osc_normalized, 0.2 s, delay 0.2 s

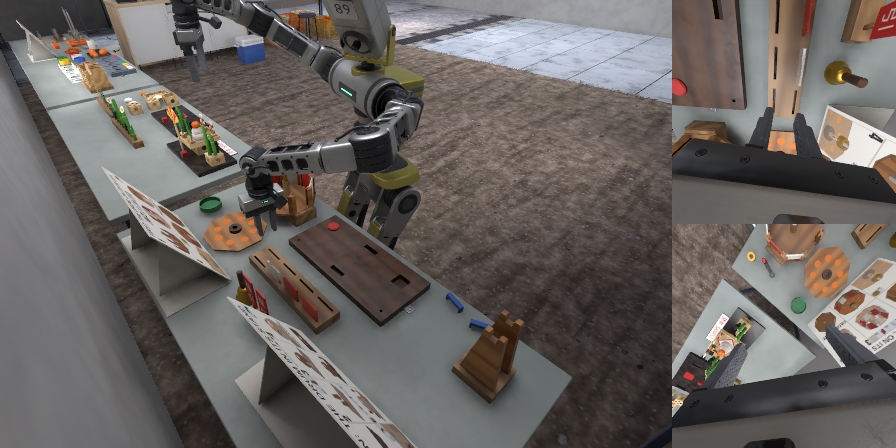R 509 -209 472, 0 0 -100, 34 94 0, 110. L 474 229 163, 0 -1 -100, 99 10 0, 29. Base. Camera 623 1008 800, -33 -70 -63, -90 43 -1

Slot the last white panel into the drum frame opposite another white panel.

[0.000, 0.000, 0.000, 0.000, 0.000, 0.000, -1.00, 0.020, 0.096, -0.138, 0.000, -0.005, 0.067, 0.48, 0.000, 0.000, 0.000]
